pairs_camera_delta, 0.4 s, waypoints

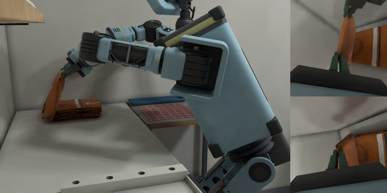R -410 -131 1589, -79 61 10, 60 72 34, 6. L -368 -102 1440, -79 45 42, 60 73 33, 6. Base. Camera 1251, -1 -97 -23

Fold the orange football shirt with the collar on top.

R: position x=+16 y=+10 z=+7 rotation rx=+0.0 ry=-0.4 rz=-0.6 grip=-2 | L: position x=+17 y=+10 z=+7 rotation rx=-0.1 ry=+0.0 rz=+0.0 grip=-3 | base forward=+0 left=+0 turn_left=+0.0
